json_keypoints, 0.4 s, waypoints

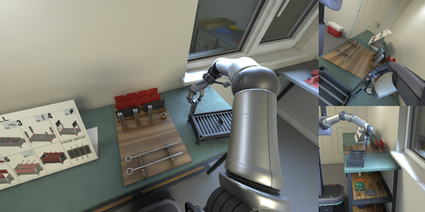R 487 -331 164, -25 9 -96, 21 98 4, 15, tips 13 24 104, 20 51 106, 6 52 105, -8 36 47. Base. Head -18 48. Camera 126 -27 623, 64 -21 -74, -31 -95 0
{"arm": {"points": [517.1, -342.0, 279.9, 483.1, -347.7, 163.6, 490.5, -313.5, 165.1], "thumb": [12.7, 24.2, 104.1], "index": [20.2, 51.4, 105.6], "middle": [5.8, 52.2, 105.4], "ring": [-8.3, 35.6, 47.2]}, "base": [0.0, 0.0, 0.000], "head": [-0.315, 0.838]}

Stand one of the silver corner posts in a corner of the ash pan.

{"arm": {"points": [516.4, -342.4, 269.1, 484.1, -340.8, 153.1, 488.3, -321.3, 153.9], "thumb": [13.8, 39.1, 100.0], "index": [18.9, 43.7, 103.2], "middle": [5.0, 45.4, 103.1], "ring": [-8.3, 35.7, 47.1]}, "base": [-0.1, 0.1, 0.000]}
